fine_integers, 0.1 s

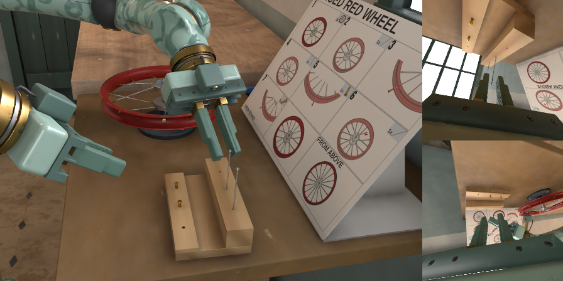R 596 -117 137, 45 62 -64, -81 59 0, 22. L 712 3 103, 50 -62 -61, 78 63 0, 17. Base. Camera 806 -490 406, -19 84 -50, 97 24 3
59583,-11713,13721,-10531,20620,4905,2187,71179,303,10332,9746,20482,-4796,1664,0,0,0

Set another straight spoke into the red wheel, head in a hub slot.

59589,-11711,13724,-10534,20620,4905,2187,71788,-477,7954,9741,20478,-4791,1364,1,-11,-5
